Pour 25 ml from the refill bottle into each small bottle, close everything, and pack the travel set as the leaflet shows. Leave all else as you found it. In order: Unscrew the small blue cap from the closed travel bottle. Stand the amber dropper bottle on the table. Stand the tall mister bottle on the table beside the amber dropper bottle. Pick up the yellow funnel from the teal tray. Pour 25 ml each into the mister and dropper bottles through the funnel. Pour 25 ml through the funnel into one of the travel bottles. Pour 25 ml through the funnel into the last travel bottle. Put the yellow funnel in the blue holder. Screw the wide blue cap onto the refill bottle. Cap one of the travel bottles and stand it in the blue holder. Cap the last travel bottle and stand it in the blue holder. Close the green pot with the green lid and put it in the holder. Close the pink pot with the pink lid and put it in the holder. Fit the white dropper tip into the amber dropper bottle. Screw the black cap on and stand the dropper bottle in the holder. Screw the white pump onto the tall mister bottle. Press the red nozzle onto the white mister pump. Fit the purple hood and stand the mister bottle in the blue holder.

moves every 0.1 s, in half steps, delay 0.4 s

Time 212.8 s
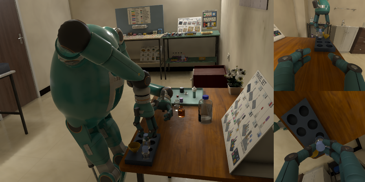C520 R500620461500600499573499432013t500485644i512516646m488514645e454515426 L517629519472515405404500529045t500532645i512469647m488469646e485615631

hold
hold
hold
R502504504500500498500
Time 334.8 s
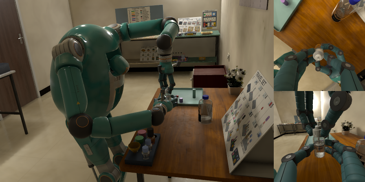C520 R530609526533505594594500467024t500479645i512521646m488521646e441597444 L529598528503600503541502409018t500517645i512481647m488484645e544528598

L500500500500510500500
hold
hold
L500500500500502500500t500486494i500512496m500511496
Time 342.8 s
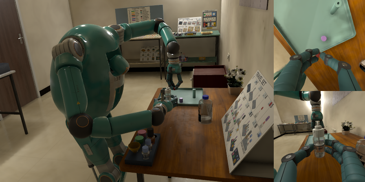C520 R530609526532505594595500468024t500479645i512520646m488521646e442596444 L545615584500600500569500427001t500510645i512492646m488491646e534532653

L466448403500522500500
L468448403500522500500e512476402
L468448405500522500500e505472405
L469456407498520500500e499478407
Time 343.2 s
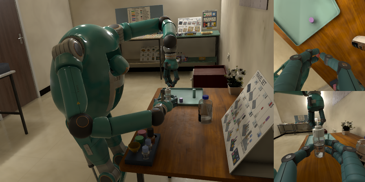C520 R530609526532505594595500468024t500479645i512520646m488521646e442596444 L538603563500600500556500417001t500510645i512492646m488491646e542528636

L470468415498518500500
L478480436500514500500
L487492459500510500500
L494498481
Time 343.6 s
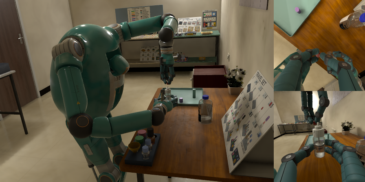C520 R530609526532505594595500468024t500479645i512520646m488521646e442596444 L531591542500600500541500409001t500510645i512492646m488491646e545523614

L497500494
hold
hold
L513504505498500502500
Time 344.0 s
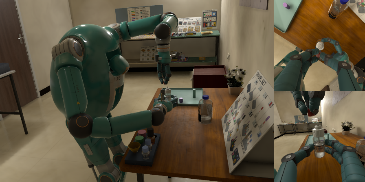C520 R530609526532505594595500468024t500479645i512520646m488521646e441596444 L526587527500600501531501405001t500510645i512492646m488491646e544521599

L521508508498500504500
L519508508498500504500
L513506505
L506508503498500502500
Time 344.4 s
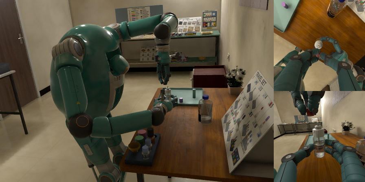C520 R530609526532505594595500468024t500479645i512520646m488521646e441596444 L526587527500600500531500405001t500510645i512492646m488491646e544521599

L502510502
L500508500500500500500
hold
hold
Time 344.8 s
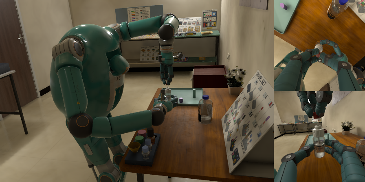C520 R530609526532505594595500468024t500479645i512520646m488521646e441596444 L530588528498600499530500405001t500510645i512492646m488491646e544523602

hold
L502502500
hold
L500504500
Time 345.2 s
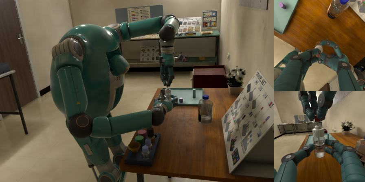C520 R530609526532505594595500468024t500479645i512520646m488521646e441596444 L530590528497600499531500405001t500510645i512492646m488491646e545524602

L500506500
L500508500
L500508500
L500510500
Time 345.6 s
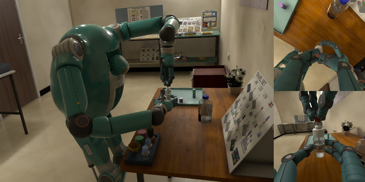C520 R530609526532505594595500468024t500479645i512521646m488521646e441596444 L530590528497600499531500405001t500509645i512492646m488491646e545525602

L500510500
L500510500
L500510500
L500512500
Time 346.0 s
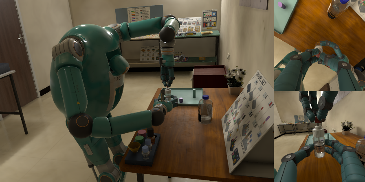C520 R530609526532505594595500468024t500479645i512521646m488521646e441596444 L530591528497600499531500405000t500509645i512492646m488491646e545525602

L500512500
L500512502
L500514502
hold
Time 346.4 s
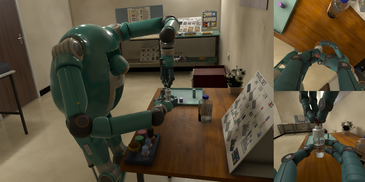C520 R530610526532506594595501468024t500479645i512521646m488521646e441596444 L530592528497600498531499405000t500509645i512493646m488491646e545526602

L498514502
L498514502
L500516502
L500514500
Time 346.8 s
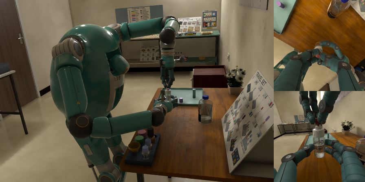C520 R530610526532506594595501468024t500479645i512521646m488521646e441596444 L530592528497600498531499405000t500509644i512493646m488491646e545526602

hold
L498514502
hold
L500516502
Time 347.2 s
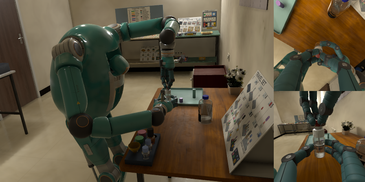C520 R530610526532505594595500468024t500479645i512521646m488521646e441596444 L530593528497600498531499405000t500509644i512493646m488491646e545527602

hold
hold
L498514502
hold
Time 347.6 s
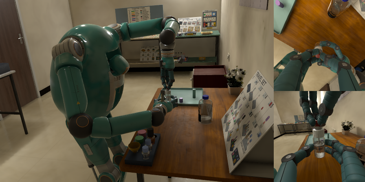C520 R530610526532506594595501468024t500479645i512521646m488521646e441596444 L530594528497600498531499405000t500509644i512493646m488491645e545527602

hold
L498504502502502500500m500504499
L498496502t500499500i500499500m500500501
Rt500528486i500478492 Lt500508501i500491501m500492501
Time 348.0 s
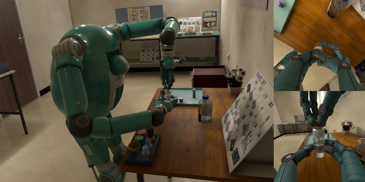C520 R530610526532506594595501467024t500479645i512521646m488521646e441597444 L530594527497600498531499405000t500509644i512493646m488491645e545527602

L500504502500498500500t500513501i500486501m500488501
Lt500514501i500485501m500487501
Lt500509500
Lt500503500i500496500m500496500
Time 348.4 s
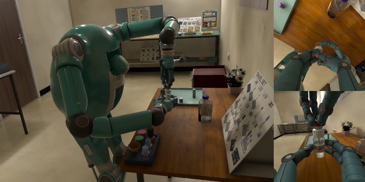C520 R530609526532505595595500468024t500479645i512520646m488521646e442596444 L530592528497600499530500405000t500509644i512493646m488491646e545526601

hold
hold
hold
L500484500
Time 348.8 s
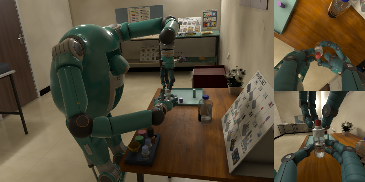C520 R530609526532505595595500468024t500479645i512521646m488521646e442596444 L530593528497600499531500405027t500523646i512479647m488479647e545527602

L503470506e499476508
L511464521500496500500
L517474542500490500500
L525502561500484500500
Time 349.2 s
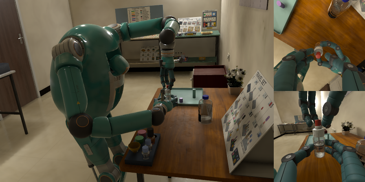C520 R530609526532505594595500468024t500479645i512521646m488521646e442596444 L530593528497600499531500405028t500523645i512478647m488478647e545527602

L533534577502482500500
L538556582502482500500
L536564582500480500500e493524579
L534568583502480498500e489522576
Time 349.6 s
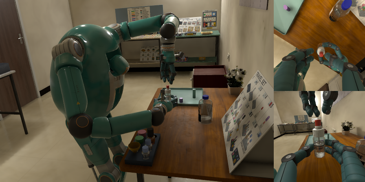C520 R530609526532505594595500468024t500479645i512521646m488521646e441596444 L532587533498600499534500406028t500523645i512478647m488478647e545522607

L536566582502480498500e486524570
L536568582502480500500e484526568
L536568582502482500500
L536566582500482498500
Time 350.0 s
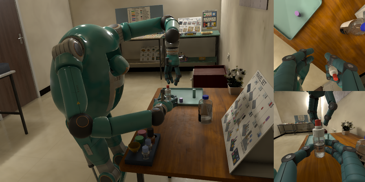C520 R530609526532505594595500468024t500479645i512521646m488521646e441596444 L540597550498600499547500412028t500523645i512478647m488478647e544527624

L534566583500480498500
L534564579502482498500
L531562571502484498500
L522548552500488498500
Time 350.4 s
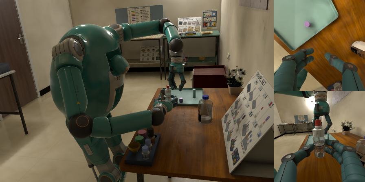C520 R530609526532505594595500468024t500479645i512521646m488521646e441596444 L547612568498600500560501420028t500523645i512478647m488478647e541532639

L514530533500492498500
L506514515
hold
hold
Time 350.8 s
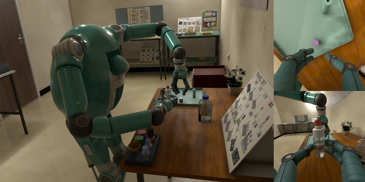C520 R530609526532505594595500468024t500479645i512521646m488521646e441596444 L555626585499600500570500429028t500523645i512478647m488478647e536538650

L498506498
L498512498
L496522498
L496526500
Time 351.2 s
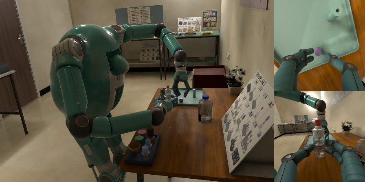C520 R530609526532505594595500468024t500479645i512521646m488521646e441596444 L556630589500600500573500431028t500523645i512478647m488478647e535539653

L498522500
L500512500
L500506500
hold
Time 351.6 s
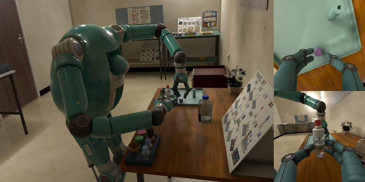C520 R530609526532505594595500468024t500479645i512521646m488521646e441596444 L556633589500600500573500431028t500523645i512478647m488478647e535541652

hold
hold
Lt500495500i500505500m500505500
L500500500500502500500
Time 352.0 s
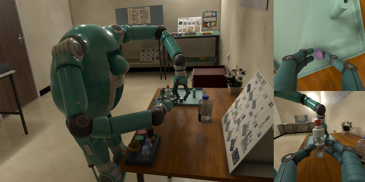C520 R530609526532505594595500468024t500479645i512521646m488521646e441596444 L556636589500600500573500431028t500523645i512478647m488478647e535543652

Lt500495500i500505500m500505500
L500500500500498500500t500495500i500505500m500505500e503494496
Lt500495500i500505500m500505500
Lt500495500i500505500m500505500
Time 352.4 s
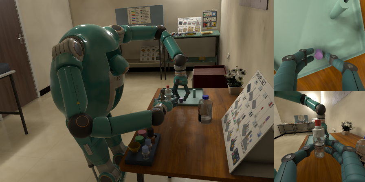C520 R530609526532505594595500468024t500479645i512521646m488521646e441596444 L556636589500600500573500431027t500522645i512478647m488478647e535543652

Lt500497499i500503499m500503499
L500500500t500489495i500509496m500509496
Lt500481491i500514494m500514494
Lt500479489i500516493m500515493
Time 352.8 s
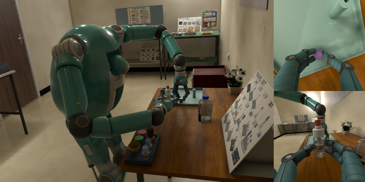C520 R530609526532505594595500468024t500479645i512521646m488521646e441596444 L556636589500600500573500432015t500516646i512484647m488484647e535542651

L500498498t500479490i500516493m500516494
L498484496i500517493
L495468491500502500500t500481491
L489448475500506500500
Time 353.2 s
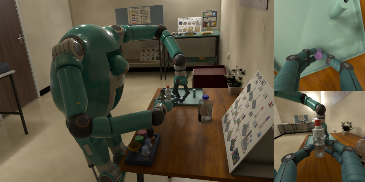C520 R530609526532505594595500468024t500479645i512521646m488521646e442596444 L556636589500600500573500432012t500515645i512485646m488486646e535542651

L481432456500510502500
L472428437500514502500
L465430426500518500500
L462430420500518500500
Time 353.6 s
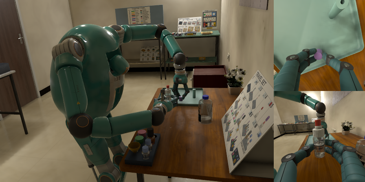C520 R530609526532505594595500468024t500479645i512521646m488521646e442596444 L555633588500600500573500431011t500514645i512485646m488486646e535540651

L462430420500518502500e523470437
L462430420500518502500
L462432420500518500500
L462434418500518500500
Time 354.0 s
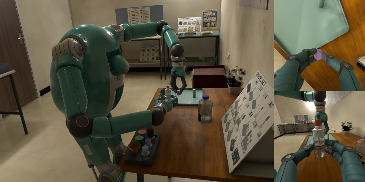C520 R530609526532505594595500468024t500479645i512521646m488521646e442596444 L549618575500600500565500424011t500514645i512485646m488486646e539535645

L462432420500518500500
L462430420500520500500
L462434420500520502500e500464419
L462448420500518502500e496470418
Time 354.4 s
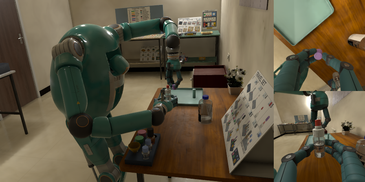C520 R530609526532505594595500468024t500479645i512521646m488521646e441596444 L541602558500600500554500416011t500514645i512485646m488486646e543529631

L465464426500516500500e495480424
L473484443498514500500
L481496462498508500500
L492500481500504500500
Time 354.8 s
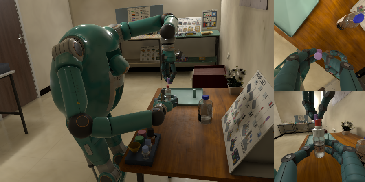C520 R530609526532505594595500468024t500479645i512521646m488521646e441596444 L533587540500600500541500409011t500514645i512485646m488486646e545522613

hold
hold
hold
L511508505500500504500
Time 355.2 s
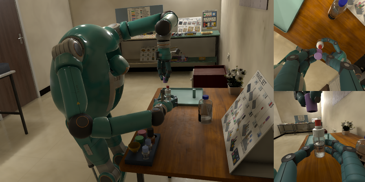C520 R530609526532505594595500468024t500479645i512521646m488521646e441596444 L527583527500600500532500405011t500514645i512485646m488486646e544519600

L519514508503500508500
L519512508503500508500
L513508505
L506510501500500502500
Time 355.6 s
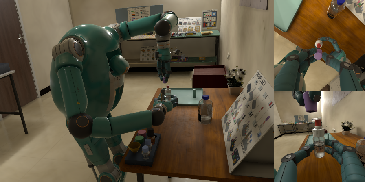C520 R530609526532505594595500468024t500479645i512521646m488521646e442596444 L527583527500600501531501405011t500514645i512485646m488486646e543520599

L502514500
L500520498
L500524498
L500516500
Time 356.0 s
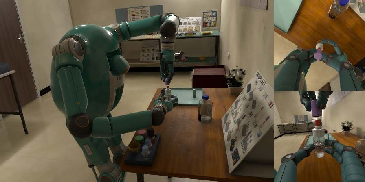C520 R530609526532505594595500468024t500479645i512521646m488521646e442596444 L530585528495600502531503405011t500514645i512485646m488486646e544522601

hold
L498500500
hold
hold
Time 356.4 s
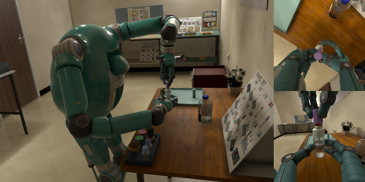C520 R530609526532505594595500468024t500479645i512521646m488521646e442596444 L530589528494600502531504405011t500514645i512485646m488486646e544525600

hold
L500506500
L500512500
L500516500
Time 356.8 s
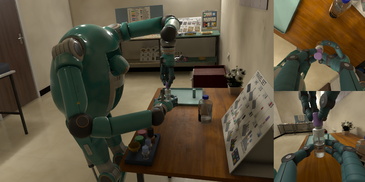C520 R530609526532505594595500468024t500479645i512521646m488521646e442596444 L530590528495600502531504405011t500514645i512485646m488486646e544525600

L500514500
L500514500
L500516500
L500516502
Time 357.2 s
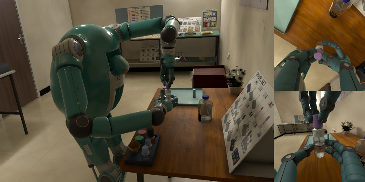C520 R530609526532505594595500468024t500479645i512521646m488521646e442596444 L530591528494600502531504405011t500514645i512485646m488486646e545526600

L500516502
hold
L500512502
L500504502
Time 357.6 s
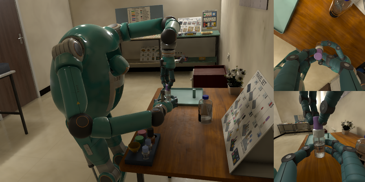C520 R530610526532506594595501467024t500479645i512521646m488521646e441597444 L530593528495600502531503405011t500514645i512485646m488486646e545527600

L500494502
L500490502
L500492502e498488500
hold
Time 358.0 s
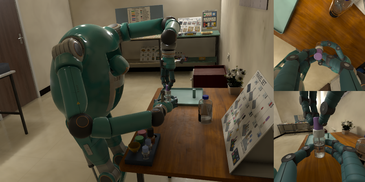C520 R530610526532506594595501467024t500479644i512521646m488521646e441597444 L530593528495600502531503405011t500514644i512485646m488486646e545527600

L500498500
hold
hold
Rt500521491i500483494m500483494 L500498500500502500500
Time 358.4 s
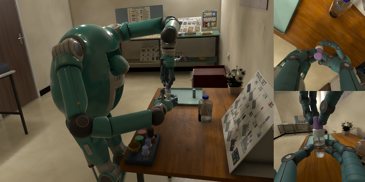C520 R530609526532505595595500468024t500479644i512521646m488521646e442596444 L530591528494600502531504405011t500514645i512485646m488486646e544526600

R500500500500500502500t500507498i500494499m500494499
Rt500499500i500501500m500501500 L500498500500502500500
R500500500500500498500t500498500i500502500m500502500
Rt500497500i500503500m500503500 L500498500500500500500
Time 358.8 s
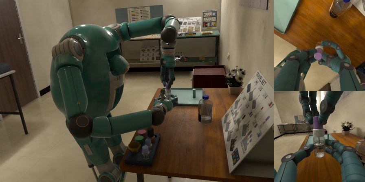C520 R530609526532505594595500468024t500479644i512521646m488521646e442596444 L530591528494600502531504405011t500514645i512485646m488486647e544525600

R498502498t500497500i500504500m500504500 L500498500500498500500
R497500490t500492500i500508500m500507500
R493498479t500494500i500506500 L500498500t500482492m500516493
R491498461t500495500 L500486498
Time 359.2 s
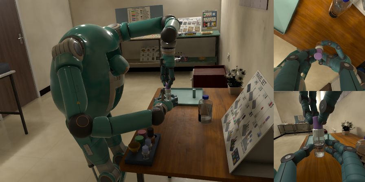C520 R530609526532505594595500468029t500477645i512523647m488522646e442596444 L530591528495600502529504405011t500514645i512485646m488486647e544525600

R489498443m500502500 L497474494
R499494424i500501500 L487470479
R507492410e497476476 L475478461500502500500
R516490401e507472477 L463502440502504498500
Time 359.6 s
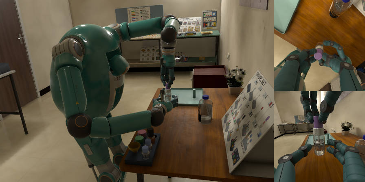C520 R530609524532505594595500468041t500470645i512529647m488528646e440596443 L530591528495600502530504405011t500514645i512485646m488487647e544525600

R524492396e516476482 L453528425502506498500
R526496394e525480489 L448540418500506498500
R524504396e531492502 L450548417500506498500
R524506400e537494508 L450552419500506498500
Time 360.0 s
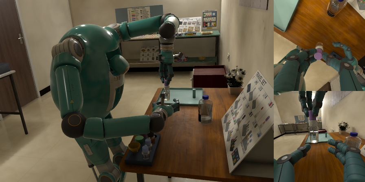C520 R529608511532505594595500467044t500469645i512530647m488530646e437592439 L528586525495600502530504405011t500514645i512486646m488487646e543522596

R521512409 L450556421500506498500
R516510432 L455558429500506498500
R511506456 L462556436498506498500
R506504481 L470546455e463524456
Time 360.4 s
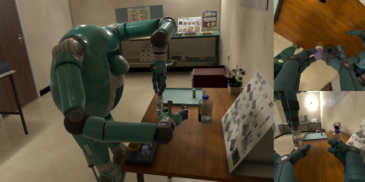C520 R534607485533505594595500467045t500468645i512530647m488530646e442588437 L517593506496600504526505403011t500514645i512486646m488487646e537527576

R502502496 L483530474
L492514487
hold
hold
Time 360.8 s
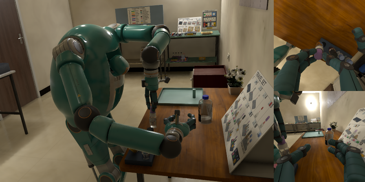C520 R538609469532504595595500468045t500468645i512531647m488530646e451586438 L507606490497600504521505402011t500514645i512486646m488487646e527535559

hold
L506506501500500498500
L510512503
L508512503
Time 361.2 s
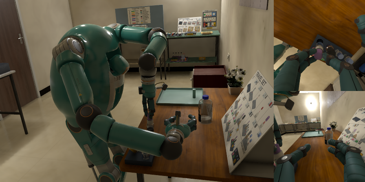C520 R538609468532505595595500468045t500468645i512531647m488530646e451586438 L504610487497600504521504402011t500514645i512486646m488487646e523537556

L506508503500500498500
L504510502
L502512500
L500512500
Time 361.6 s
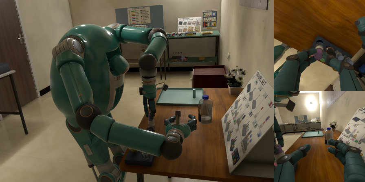C520 R538609468532505595595500468045t500468645i512531647m488530646e451586438 L505611487498600503521504402011t500514645i512486646m488487646e524538556

L500508500
L500504500
hold
hold
